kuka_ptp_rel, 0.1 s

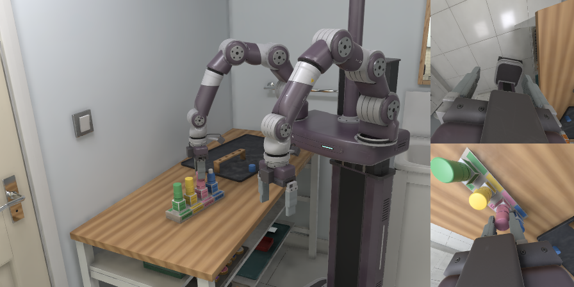R joints 18 28 40 86 -1 25 1, 429 -311 132, 1 -1 -100, -32 -95 0, 30. L joints -2 29 23 89 0 39 2, 482 172 212, 0 0 -100, 0 -100 0, 94. Torso joints 793. Base. Camera 1182 909 742, -53 -78 -32, -82 58 -5

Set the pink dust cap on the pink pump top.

R: PTP_REL {A1 -0.05, A2 0.40, A3 0.09, A4 -0.23, A5 0.00, A6 -0.26, A7 0.06}
R: GRIP(24.2)
